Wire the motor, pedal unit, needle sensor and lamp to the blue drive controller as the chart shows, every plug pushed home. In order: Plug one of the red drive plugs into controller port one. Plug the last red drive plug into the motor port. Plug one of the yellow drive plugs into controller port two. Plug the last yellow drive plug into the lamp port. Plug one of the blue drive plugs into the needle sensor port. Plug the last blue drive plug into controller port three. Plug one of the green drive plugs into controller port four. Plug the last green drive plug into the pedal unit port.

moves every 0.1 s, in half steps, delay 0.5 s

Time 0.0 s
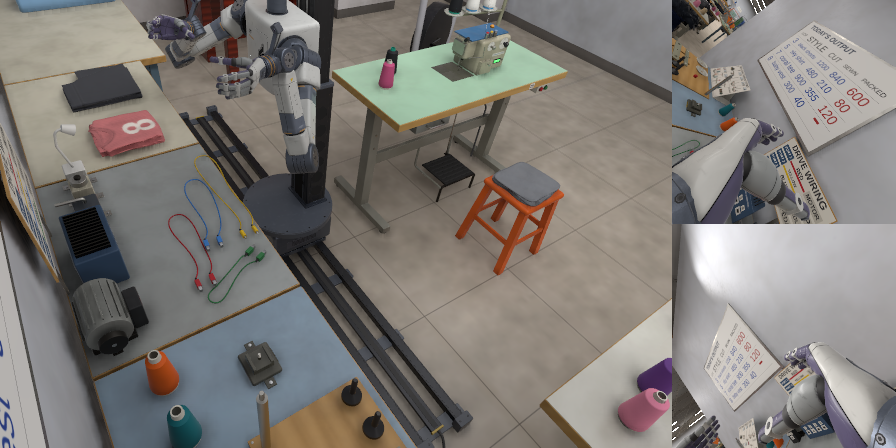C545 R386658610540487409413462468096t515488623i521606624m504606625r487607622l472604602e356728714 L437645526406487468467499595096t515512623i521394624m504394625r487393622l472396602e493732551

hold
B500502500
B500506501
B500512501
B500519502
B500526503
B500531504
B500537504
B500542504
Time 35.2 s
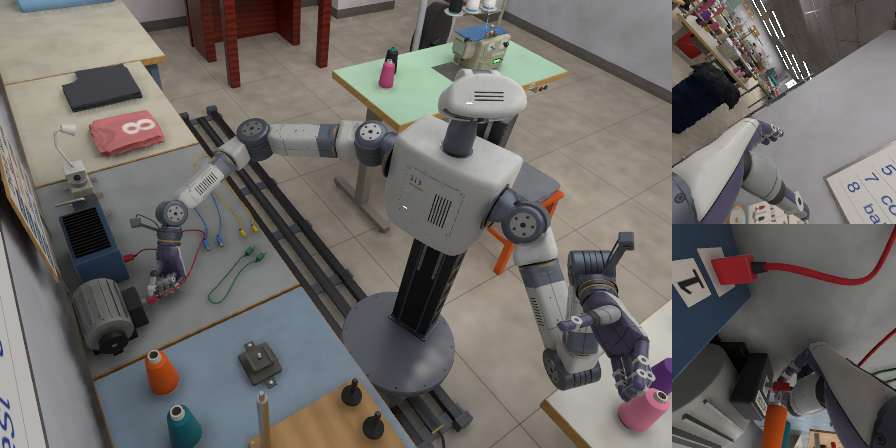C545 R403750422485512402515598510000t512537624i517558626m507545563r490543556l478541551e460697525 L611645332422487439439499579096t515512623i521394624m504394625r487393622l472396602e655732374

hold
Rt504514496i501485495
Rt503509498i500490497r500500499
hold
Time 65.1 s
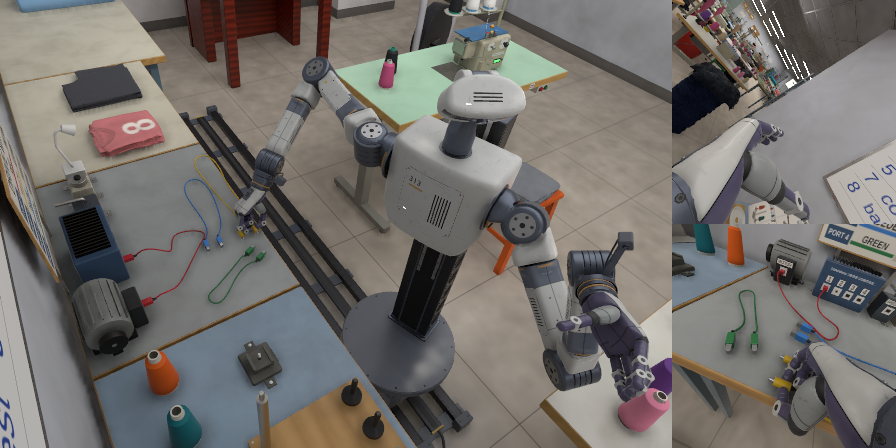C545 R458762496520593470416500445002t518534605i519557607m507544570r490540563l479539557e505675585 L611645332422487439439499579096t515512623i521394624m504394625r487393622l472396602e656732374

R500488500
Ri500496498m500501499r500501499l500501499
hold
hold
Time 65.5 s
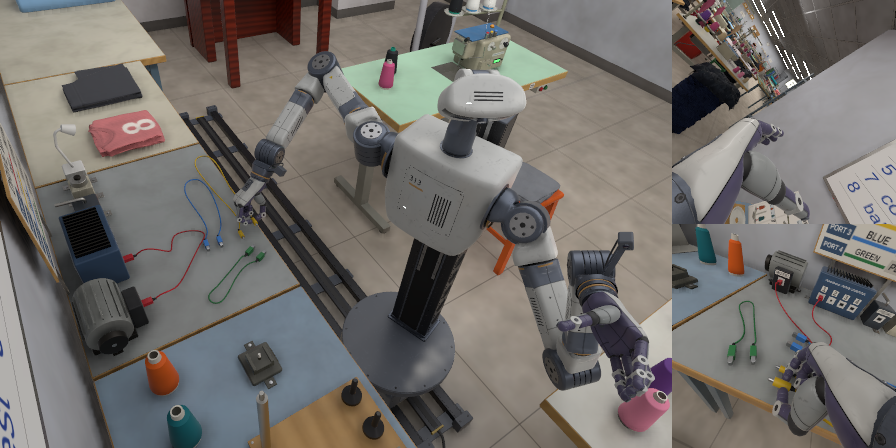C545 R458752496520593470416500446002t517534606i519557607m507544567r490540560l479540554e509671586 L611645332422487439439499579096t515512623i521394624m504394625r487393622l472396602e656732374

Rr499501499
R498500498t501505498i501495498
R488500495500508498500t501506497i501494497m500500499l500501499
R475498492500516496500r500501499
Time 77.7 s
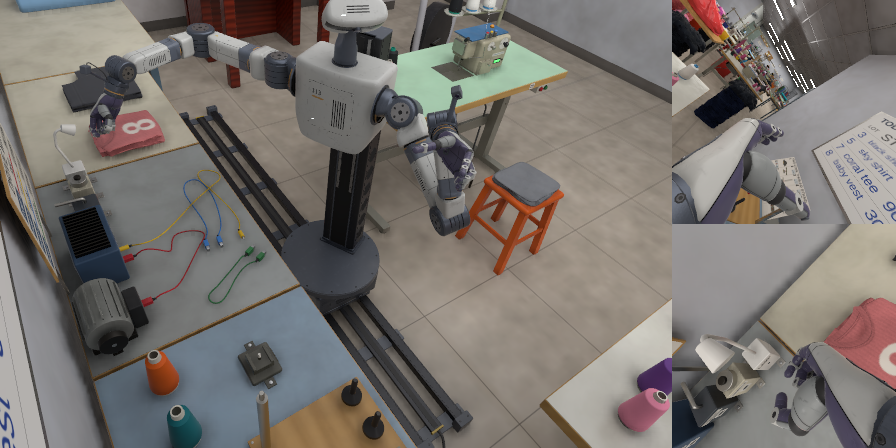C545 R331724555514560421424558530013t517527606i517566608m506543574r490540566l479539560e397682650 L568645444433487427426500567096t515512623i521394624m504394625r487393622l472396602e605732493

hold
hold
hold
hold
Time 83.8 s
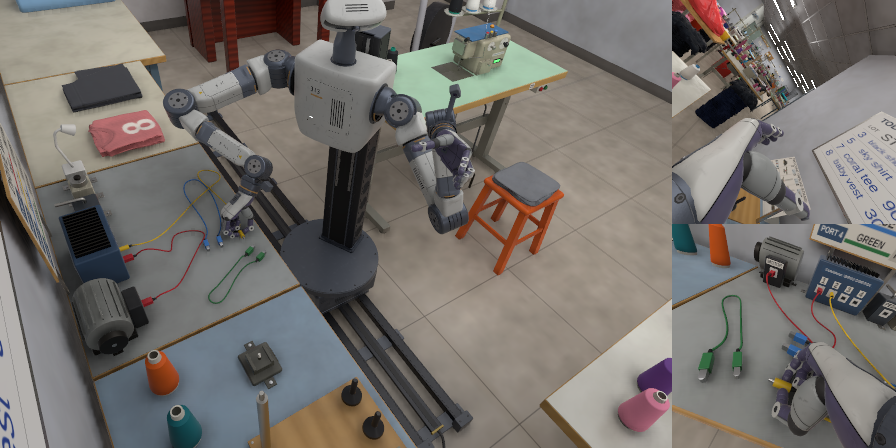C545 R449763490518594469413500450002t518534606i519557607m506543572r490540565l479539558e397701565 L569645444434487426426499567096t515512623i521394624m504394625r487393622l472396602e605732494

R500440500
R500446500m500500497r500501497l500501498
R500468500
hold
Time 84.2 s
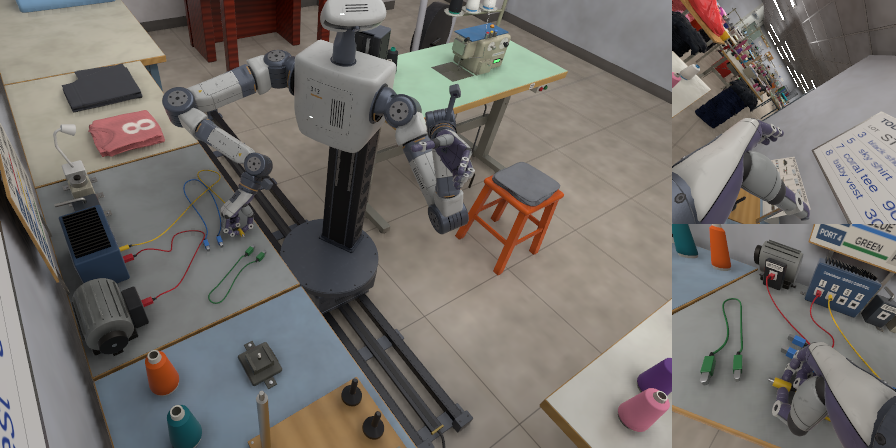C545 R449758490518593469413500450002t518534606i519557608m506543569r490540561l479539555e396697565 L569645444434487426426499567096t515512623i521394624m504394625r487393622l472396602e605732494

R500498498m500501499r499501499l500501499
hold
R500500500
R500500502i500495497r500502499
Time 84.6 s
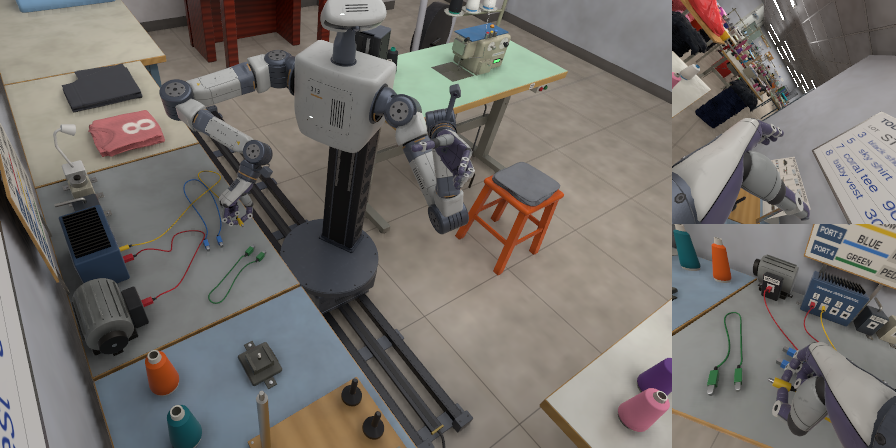C545 R449748490518593469413500450002t518534606i519557608m506543565r490540558l479540553e395692565 L569645444434487426426499567096t515512623i521394624m504394625r487393622l472396602e605732494

R483500511500506500500t501505498i501494497m500501499l500501499
R460500523500516500500
R439500534500526500500t501506497i502493496e479498541
R431498539500528500500r500500499e478496547
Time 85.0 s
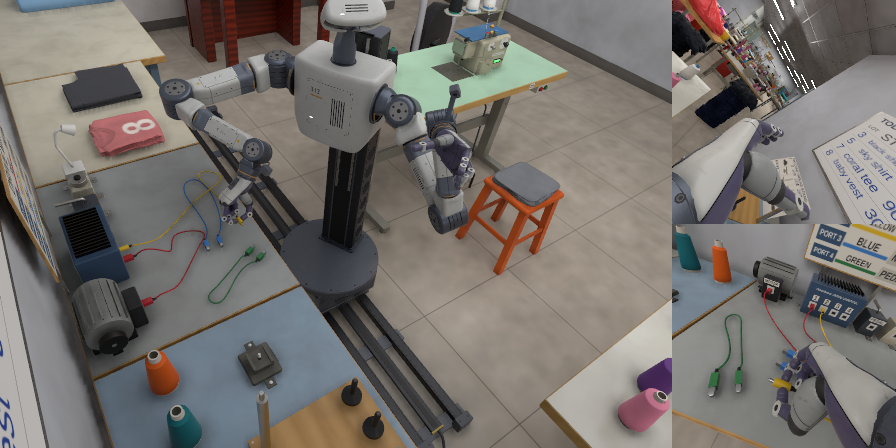C545 R449748490518593469413500450002t518534606i519557608m506544564r490541557l478541552e395692565 L569645444434487426426499567096t515512623i521394624m504394625r487393622l472396602e605732494

R422498544502532500500e476490552
R414498548502538498500e475494560
R406498551502540500500e477494564
R404500555502542500500e479494567
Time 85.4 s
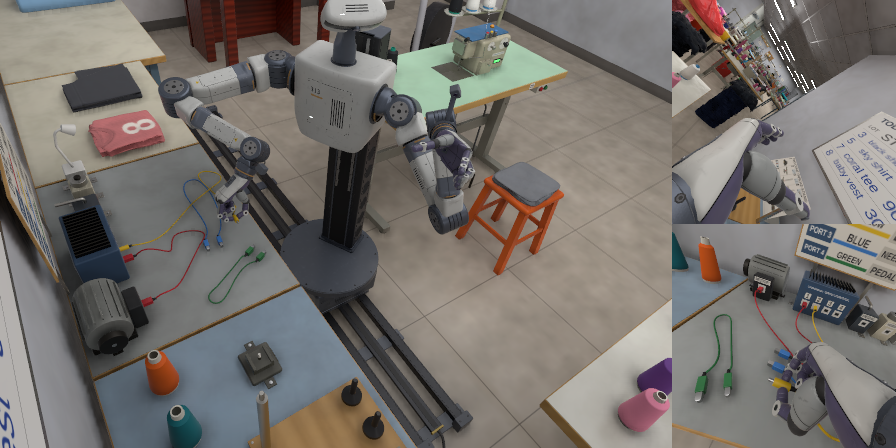C545 R442748494515593468409500459002t518534606i519557608m506545563r490543556l478542551e393692570 L569645444433487427426499567096t515512623i521394624m504394625r487393622l472396602e605732494

R401498557502542500500e483494567
R402498553502542500500e487494561
R402498553502540500500e489494563
R402498553502540500500e491492562
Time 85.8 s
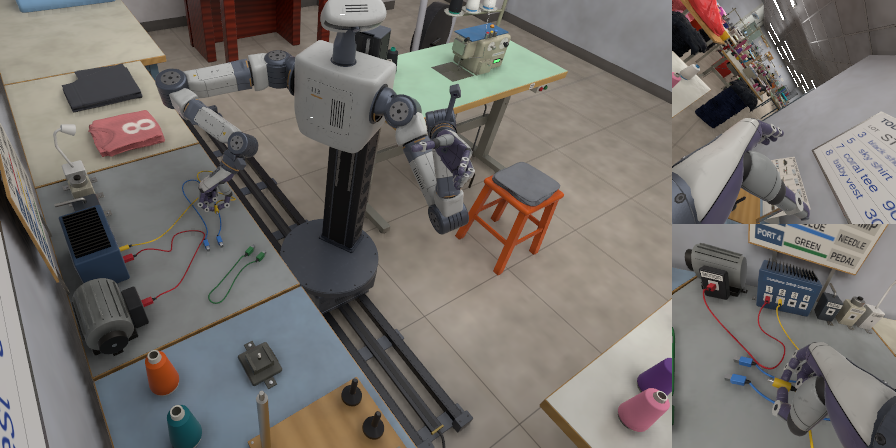C545 R427748502509594466402501479002t518534606i520557608m506545563r490543556l478542551e389691578 L569645444433487427426499567096t515512623i521394624m504394625r487393622l472396602e605732494

R404498555502542500500e494490556
R404498553502542500500
R404498553502542502500
R402498553502542502500
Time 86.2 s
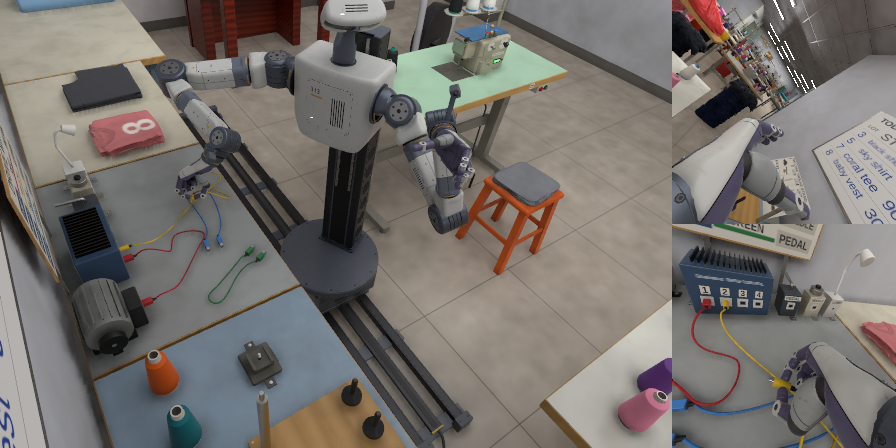C545 R405747514498594466401501511002t518534606i520557608m506545563r490543556l478542551e385690595 L569645444433487427426499567096t515512623i521394624m504394625r487393622l472396602e605732494

R402498553502540500500
R404498553502540500500e502492530
R404498553502540500500e500488526
R402498553500542500500
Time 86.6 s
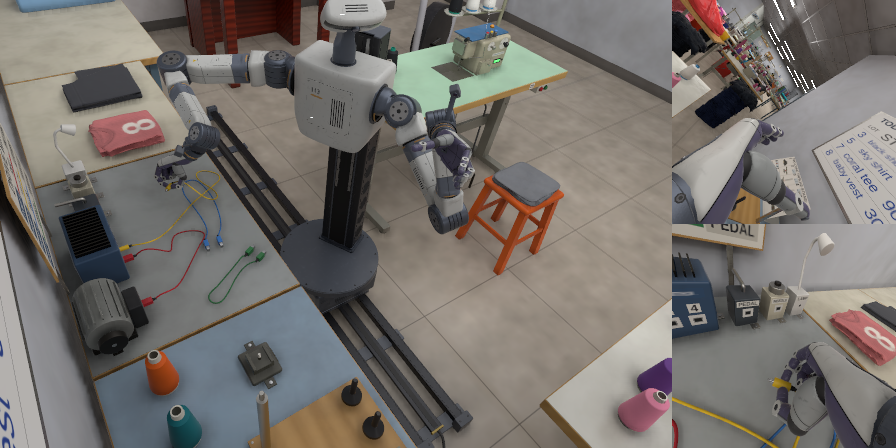C545 R385747525488594469408501539002t518534606i520557608m506545563r490543556l478542551e384688606 L569645444433487427426499567096t515512623i521394624m504394625r487393622l472396602e605732494

R402498553500542500500
R402498551502542500500
R402504547502540500500
R403508535502534502500t501506497i500493496
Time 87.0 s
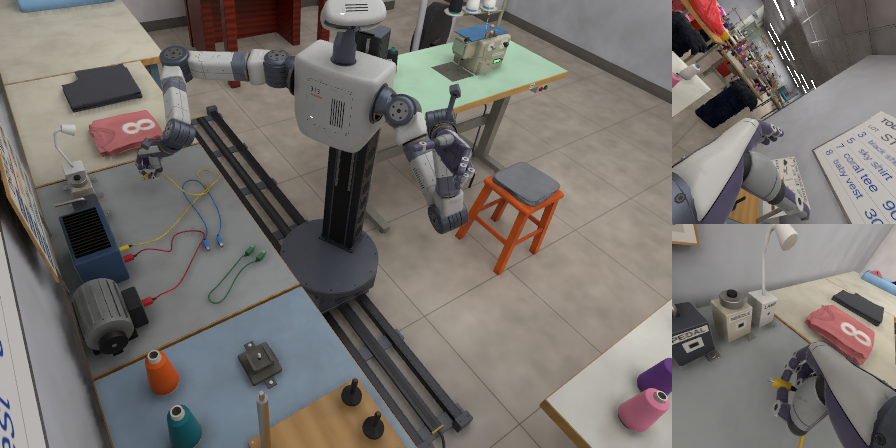C545 R367746535481595474420501560002t518534606i520557608m506545563r490543556l478542551e384688612 L569645444433487427426499567096t515512623i521394624m504394625r487393622l472396602e605732494

R415520510502522502500t501508497i500491496
R429530489502512500500t502510496i501490495
R446532476t501511495i502489494e500508450
R462526475t502513494i503488493
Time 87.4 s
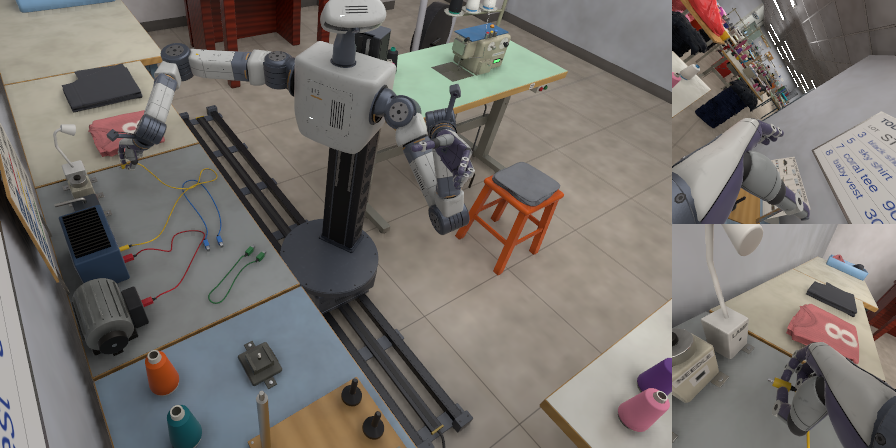C545 R345747547474595482444501583002t518534606i520557608m506545563r490543556l478542551e385687614 L569645444433487427426499567096t515512623i521394624m504394625r487393622l472396602e605731493

R479516482t502514493i503487492
R492508493500500502500t502513493m500500499
R498500498t501508496i502491495
Rt500505498i501494497
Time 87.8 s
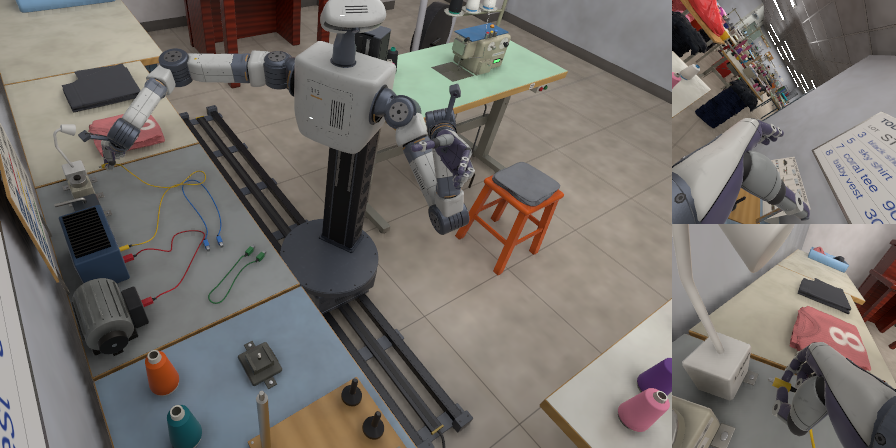C545 R331751548473595486453500588002t518534606i519556608m506545563r490543556l478542551e384689609 L569645444434487426426499567096t515512623i521394624m504394625r487393622l472396602e605731493

hold
Rt501506497
hold
R494500496498496502500
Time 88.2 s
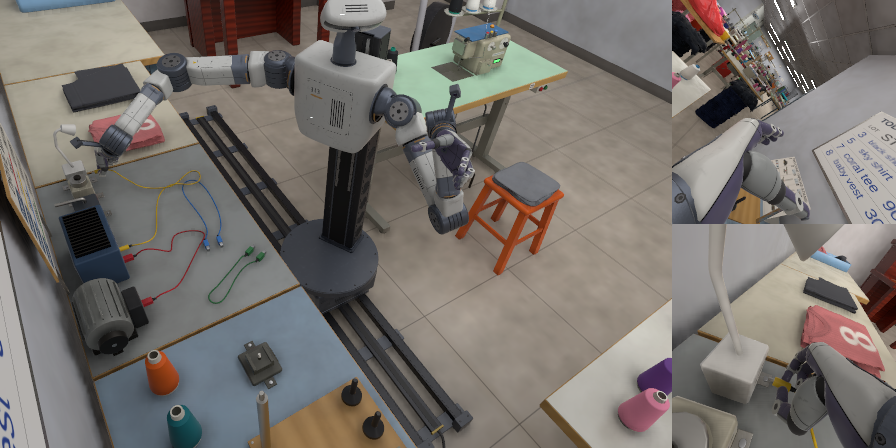C545 R327754545472595486453500589001t519535606i519556608m506545562r490543556l478542551e384690603 L569645444434487426426499567096t515512623i521394624m504394625r487393622l472396602e605732494

R488498493498494502500
R486498493
R488498493500498502500
R490500493
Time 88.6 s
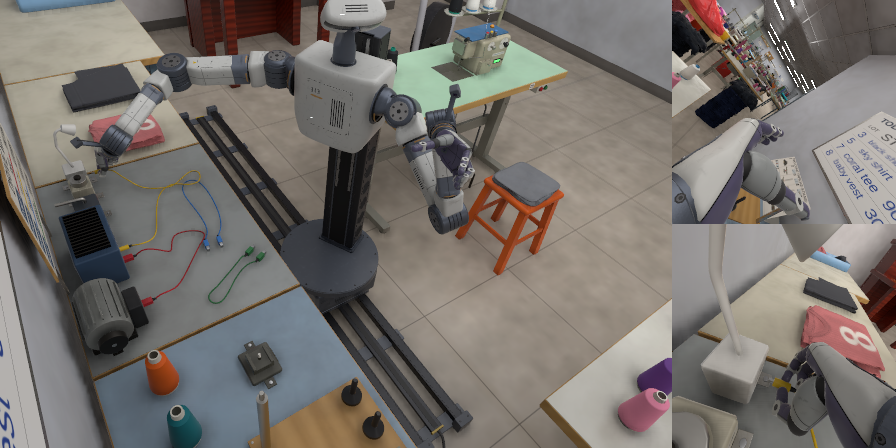C545 R327754545472595486453500588002t519534606i518556608m506545562r490543556l478542551e384690603 L569645444434487426426499567096t515512623i521394624m504394625r487393622l472396602e605732493

R492500495
R494500496
R494500496500502500500
R494502496i502493496
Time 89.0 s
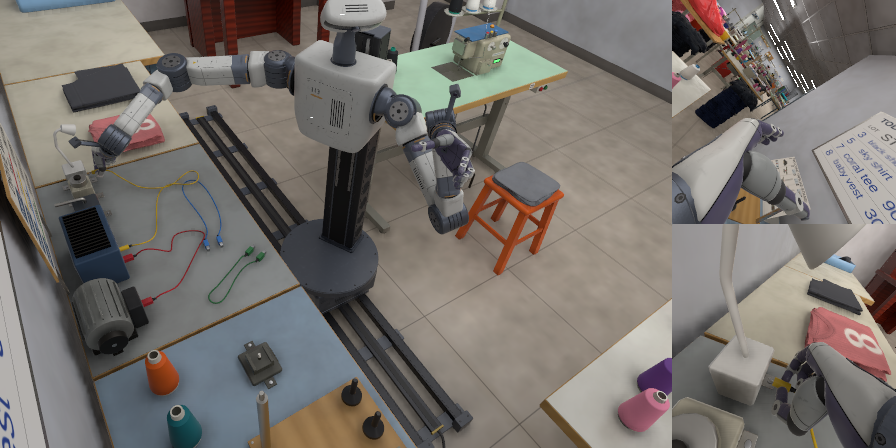C545 R324753543471594484451500587002t519534606i518556608m506545562r490543556l478542551e384690602 L569645444434487426426499567096t515512623i521394624m504394625r487393622l472396602e605732493

R494502496500504500500t501508497i502491495
R494502496t501510496i502490494
Rt502511495i502489493
Rt502512494i502488492
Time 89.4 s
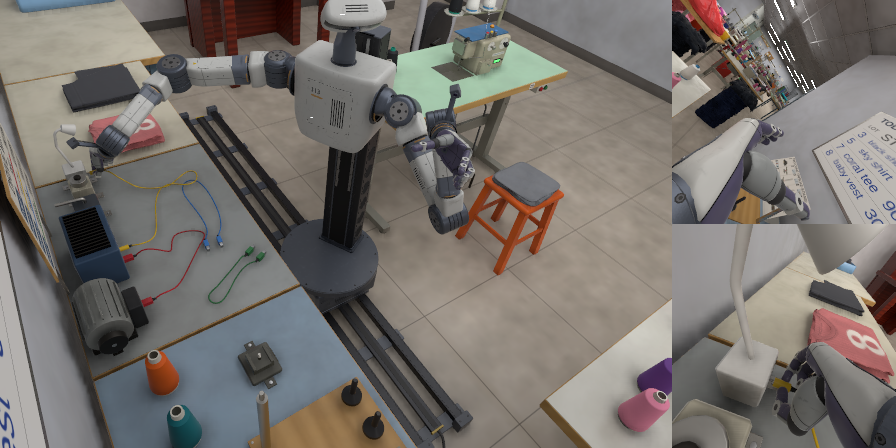C545 R323753543471594484451500587002t518534606i518556608m506545562r490543556l478542551e385690601 L569645444434487426426499567096t515512623i521394624m504394625r487393622l472396602e605732493

Rt503513493i502486491
hold
Ri502487492
Rt504516491i504484490m500500501
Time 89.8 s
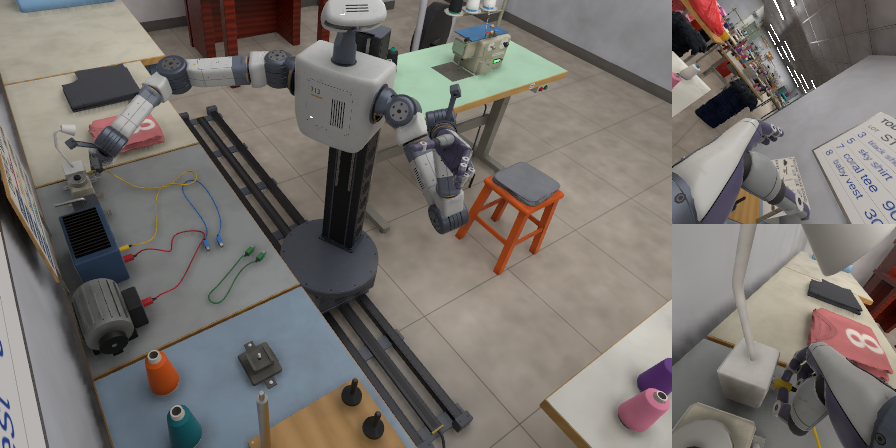C545 R323753542471594485453499588002t517534606i519556608m506545562r490543556l478542551e385691599 L569645445434487427426499567096t515512623i521394624m504394625r487393622l472396602e605732493

R494500496500502500500t504520488i505481487
R490500493500504500500t504521488i505481486
R487500489498504500500t504521487i505480485
R485502489498504500500
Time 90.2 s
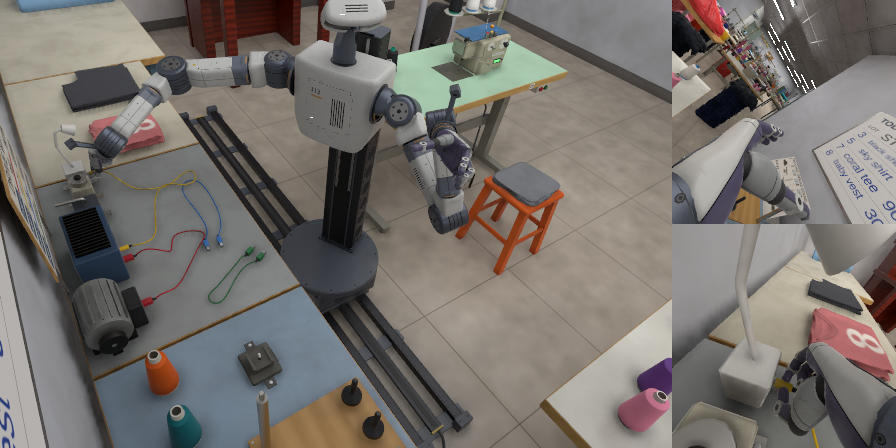C545 R323753542471594485453499588001t517535606i519556608m506545562r490543556l478542551e385691599 L569645444434487426426499567096t515512623i521394624m504394625r487393622l472396602e605732493

R485502489
R485502489500500500500
hold
hold
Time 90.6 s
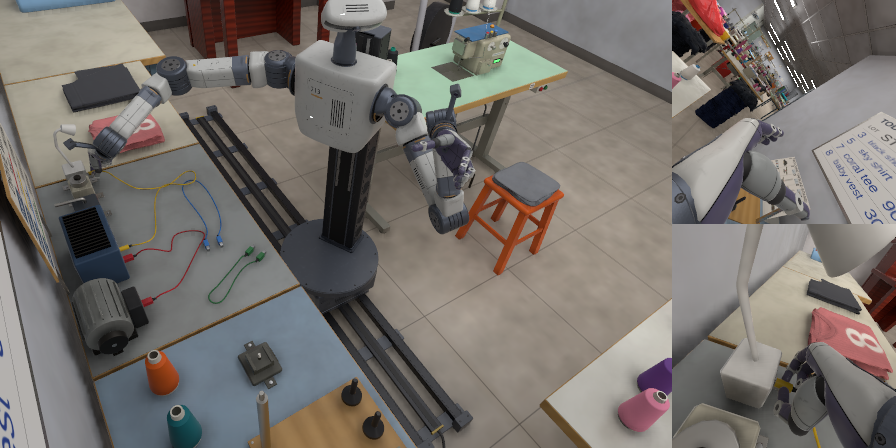C545 R322753542470594485454499589001t517535606i519556608m506545563r490543556l478542551e385691598 L569645445434487426426499567096t515512623i521394624m504394625r487393622l472396602e605732493

hold
hold
R496500496
R500500500t505516491i503484490
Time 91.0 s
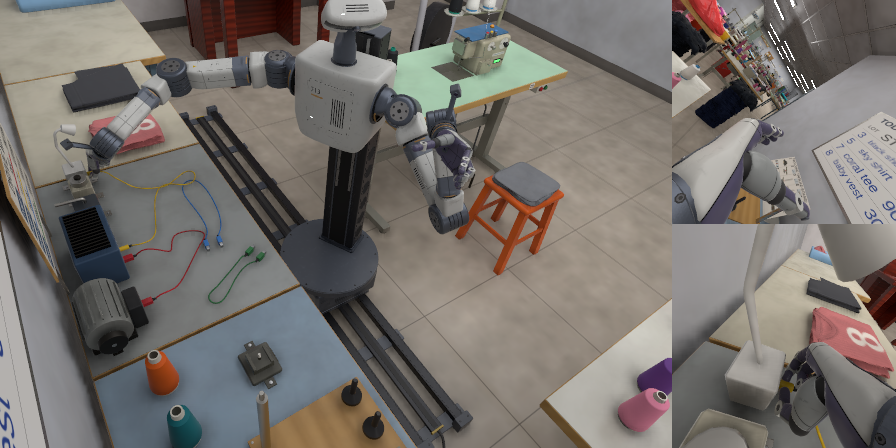C545 R321753541470594485455500589000t515535605i519556608m506545563r490543556l478542551e385691596 L569645445434487427426499567096t515512623i521394624m504394625r487393622l472396602e605732493

R502500500t502506497i501494497
Rt500499500i500501500
Rt499496501i499503500
Rt499495501i499504499
Rt500491500i499510499m500499505r500500503l501498503
Rt501495500i499510499m500500506r500499504l500499503
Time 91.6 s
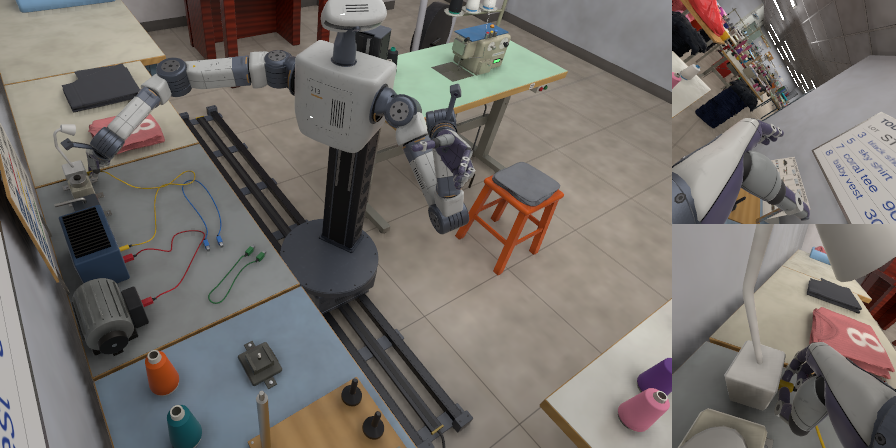C545 R321753541470594485455500589000t516535606i519556608m506545563r490543556l478542551e385691597 L569645444434487426426499567096t515512623i521394624m504394625r487393622l472396602e605732493

Ri499506500m500500506r500498507l500499504
R502498502i500500501m500500505r500499504l500499502
R510484507t501501500m500499505r500501503l501498504
R519468511m500499504r500500502l501499504
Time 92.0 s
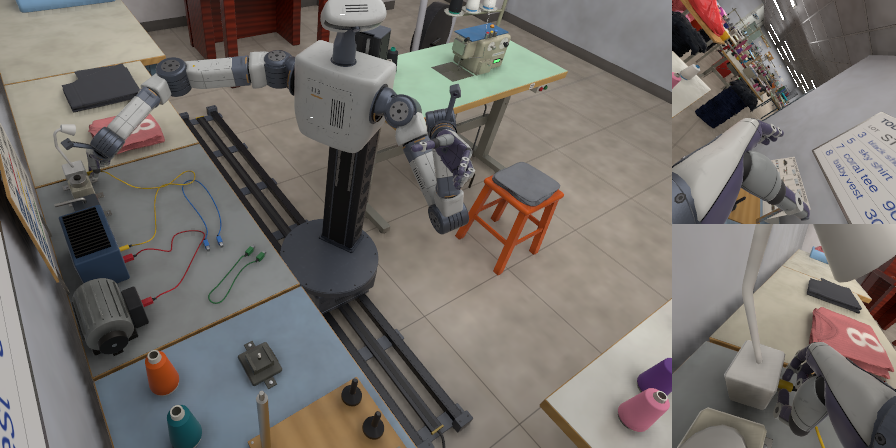C545 R321753541470594485455500589007t515531607i518560608m506545563r490543556l478542551e385691597 L569645444434487426426499567096t515512623i521394624m504394625r487393622l472396602e605732493

R529454520494496500500r500500502
R534450529488492497500
R534454535478488494500r500499501l500500501
R533460537470484494500r500499501
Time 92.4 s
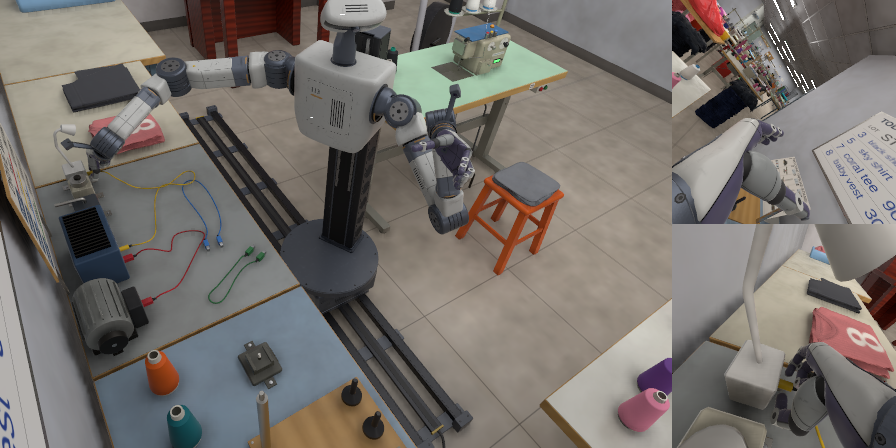C545 R321753541470594485455500589015t516527606i517568608m506545571r490541562l478540555e385691598 L569645444434487426426499567096t515512623i521394624m504394625r487393622l472396602e605732493

R531464538466482493500
R531466538464480493500r500500501
R529466536464480493500r500500501
R531468536464480493500
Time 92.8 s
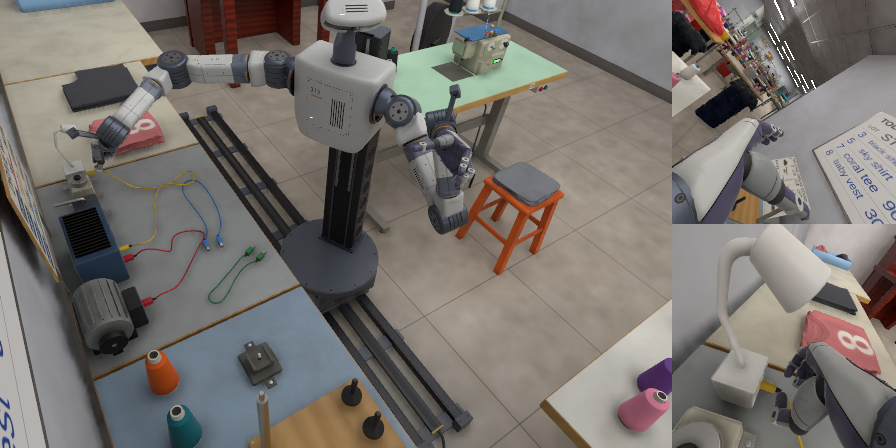C545 R327744545472594479452505587013t517528606i517567608m506544574r490541564l479539559e384687611 L569645444433487427426499567096t515512623i521394624m504394625r487393622l472396602e605732494

R529468536464480493500
R529468536466480493500
R528468534466482493500
R528470532468482494500e550498578
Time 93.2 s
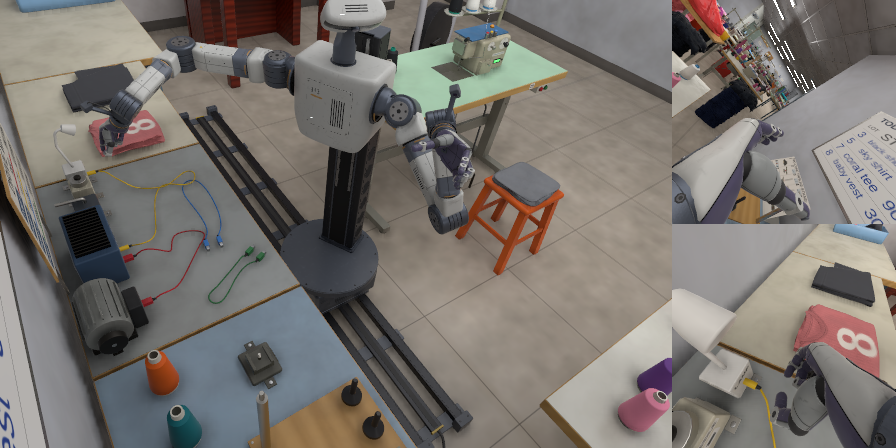C545 R333737551478588458443524579013t517528606i517567608m506544574r490540565l478539560e387685628 L569645444433487427426499567096t515512623i521394624m504394625r487393622l472396602e605732493

R524474530470484494500e545504566
R518478523476486496500
R511488513486492497500
hold
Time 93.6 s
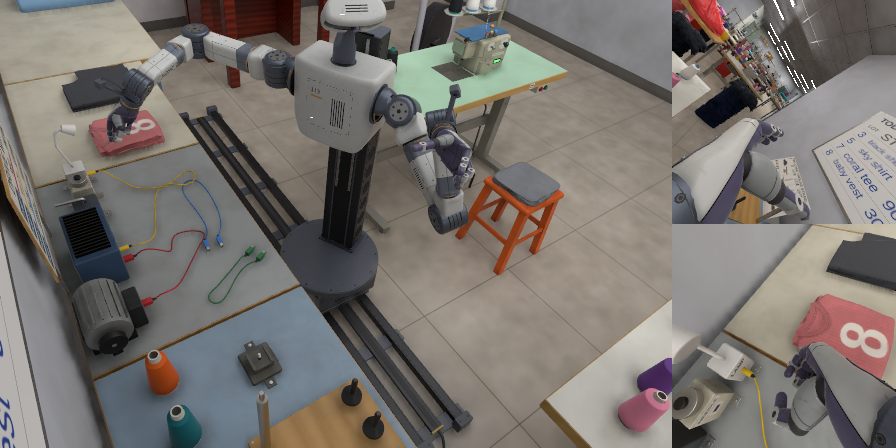C545 R340731557489576436435543562013t517528606i517567608m506544574r490540566l478539560e395682648 L569645444433487427426499567096t515512623i521394624m504394625r487393622l472396602e605732494

R500500500
hold
hold
Rt500499501i499501502
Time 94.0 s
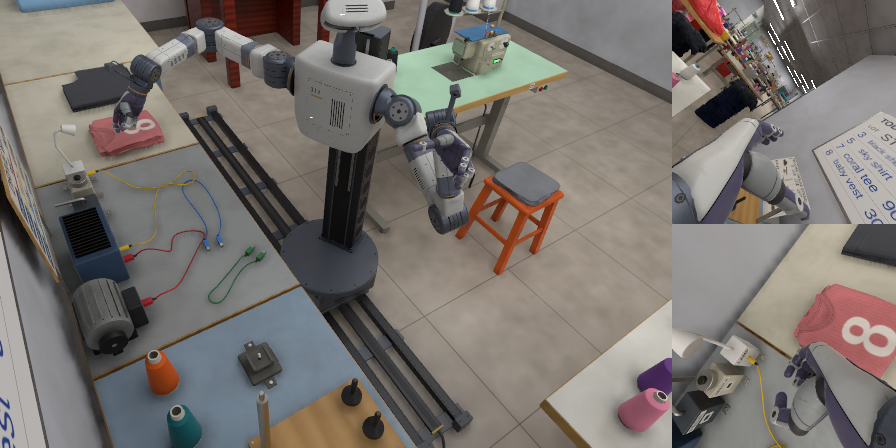C545 R345724563499561421431557545013t517528606i517567608m506544574r490540566l479539560e404681661 L569645444433487427426499567096t515512623i521394624m504394625r487393622l472396602e605731493

Rt501493509i498509510
Rt500481517i497523517
Rt499469516i498531513
Rt500470508i500525505
